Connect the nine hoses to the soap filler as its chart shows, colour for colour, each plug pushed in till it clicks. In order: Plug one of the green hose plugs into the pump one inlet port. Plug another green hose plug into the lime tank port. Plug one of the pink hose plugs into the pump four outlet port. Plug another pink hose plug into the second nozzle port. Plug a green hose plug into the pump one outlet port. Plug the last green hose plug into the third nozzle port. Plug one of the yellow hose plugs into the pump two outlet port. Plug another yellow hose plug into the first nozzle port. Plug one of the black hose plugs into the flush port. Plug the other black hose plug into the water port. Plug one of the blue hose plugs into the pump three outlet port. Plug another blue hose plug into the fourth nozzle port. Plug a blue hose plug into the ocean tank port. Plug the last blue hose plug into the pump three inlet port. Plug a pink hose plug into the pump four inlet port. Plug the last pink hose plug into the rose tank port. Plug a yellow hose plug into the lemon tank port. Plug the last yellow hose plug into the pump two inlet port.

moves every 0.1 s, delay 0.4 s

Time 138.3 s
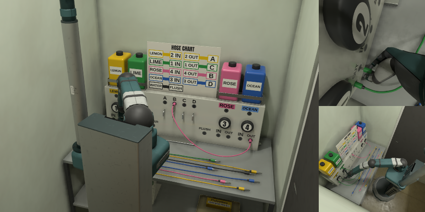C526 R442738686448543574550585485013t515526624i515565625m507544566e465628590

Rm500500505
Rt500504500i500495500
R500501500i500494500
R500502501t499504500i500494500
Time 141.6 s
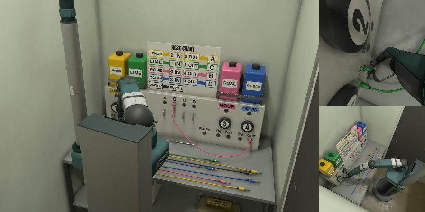C526 R442739691450539577547587486000t512537623i516559625m507545563e466633590

R503496505t506526488i506470485
R502496502t502509497i502489497
R501496499t500499500i500501500
R501496498t501497500i500503500
R502496497t501495500i500504499
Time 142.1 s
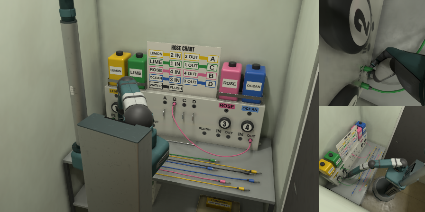C526 R442739691450539578547587486000t512537623i516559625m507545563e466633590

R504495493t502490501i500506499m500498503
R504494488500499499500t502492501i500505499m500499503
R502491485500498499500t502495501i500503500m499499507
R500491484499498499500t502498501i500499500m499499507
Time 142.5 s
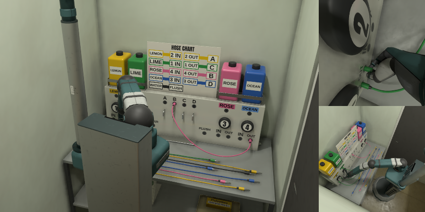C526 R443738691450538578546588487006t512534623i515565626m507545563e466631591

R499494490m500500506
Rm500500502
Rm500500502
R499500500m500500502
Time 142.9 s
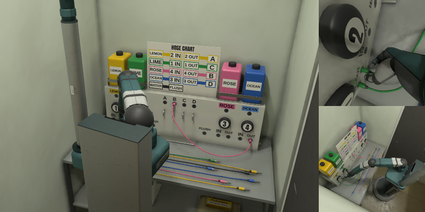C526 R445735685450539577548587487015t514527624i515569625m506543570e466623590

hold
hold
R499493488500499499500t500506500i500496500
R498485476499497498500
